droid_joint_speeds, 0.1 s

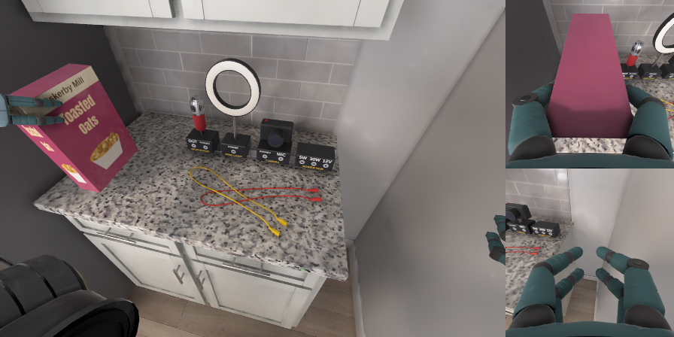R joints -11 35 22 138 -127 58 -97, 497 -281 222, 89 31 -32, 35 -93 7, 18, tips 19 -17 131, 19 17 131, -19 17 131, -19 -17 131. L joints -33 52 88 100 -98 80 -112, 329 682 311, 86 19 -48, 21 -98 0, 64, tips 18 40 131, 19 -40 131, -19 -40 131, -19 40 131. Torso joints 763. Base. Camera 127 39 554, 66 31 -68, 43 -90 0

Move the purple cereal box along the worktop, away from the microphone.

[0.00, 0.00, 0.00, 0.00, 0.00, 0.00, 0.00, 0.84, 0.000, 0.000, 0.000, 0.000, 0.000, 0.000, 0.000, 0.000, 0.000, 0.000, 0.000, 0.000, 0.00, 0.01, 0.00, -0.03, 0.00, 0.00, -0.02, 0.56, 0.000, 0.000, 0.000, 0.000, 0.000, 0.000, 0.000, 0.000, 0.000, 0.000, 0.000, 0.000, 0.000, 0.000, 0.000, 0.00]
